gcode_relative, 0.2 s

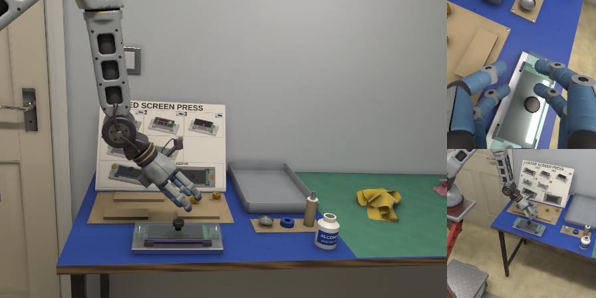R 425 -533 104, 9 -66 -75, -91 -35 21, 35, tips 18 -26 146, 18 25 146, -18 25 147, -18 -24 147. Base. Camera -488 -453 540, 94 -17 -31, -15 -99 8

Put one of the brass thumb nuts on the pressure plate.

G91 G1 X29.1 Y-9.7 Z-0.5 A5.9 B9.7 C19.0 S37.1
